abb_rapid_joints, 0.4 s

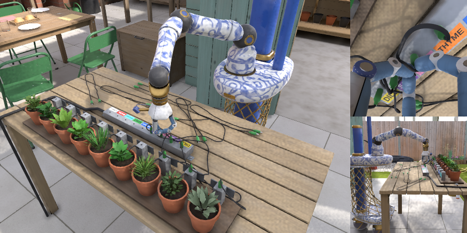R joints 40 70 62 79 117 -68 20, 616 -65 66, 2 0 -100, -99 -16 -2, 4, tips 0 -1 133, 15 8 133, -11 7 131. Torso joints 559. Base. Camera 1229 480 736, -64 -49 -58, -60 80 -1
MoveAbsJ [39.9,69.5,61.6,79.0,116.9,-67.5,19.5], vmax, fine, tool0;
g_MoveTo 4.3;
Set_thumb [0.0,-0.6,132.7];
Set_index [15.3,8.3,133.3];
Set_middle [-10.5,6.7,131.5];
Set_torso [559.4];
Set_base [0.0,0.0,0.0];

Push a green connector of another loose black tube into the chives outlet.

MoveAbsJ [39.6,70.1,61.3,78.5,116.8,-67.7,19.4], vmax, fine, tool0;
g_MoveTo 0.4;
Set_thumb [0.0,2.8,130.3];
Set_index [7.3,4.4,129.3];
Set_middle [-8.5,4.7,129.5];
Set_base [0.0,0.1,0.0];
